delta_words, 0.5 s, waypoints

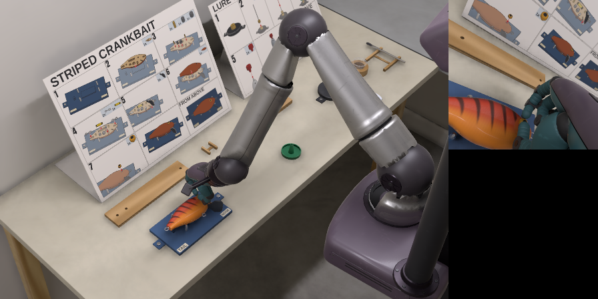R -55 1366 1163, -1 100 0, -57 -1 82, 0, tips 17 36 103, 19 57 106, 7 44 66, -10 41 58, -21 40 53. Base. Camera 1408, 0 71 70, 100 -1 0

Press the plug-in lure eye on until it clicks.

R up 14 near 2 tipright 1 open 12t500491504i498508502m500500507r500498505l500499504 B500500500
